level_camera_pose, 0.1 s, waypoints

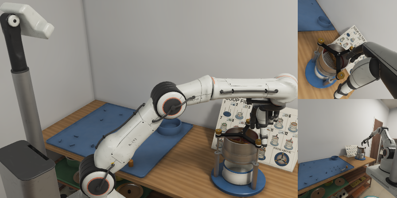R 426 730 1186, -1 100 -1, 3 1 100, 116, tips 22 -3 178, 33 133 178, 9 134 178, -14 57 93, -30 56 84. Base. Camera 1036, -2 42 91, 100 4 0
R607683546499600499503501600116t500500500i500500500m500500500r500500500l500500500 B500500500

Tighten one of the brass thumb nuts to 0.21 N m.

R607684546500600500504500600106t500503498i500492500m500491500l500501499 B500499500
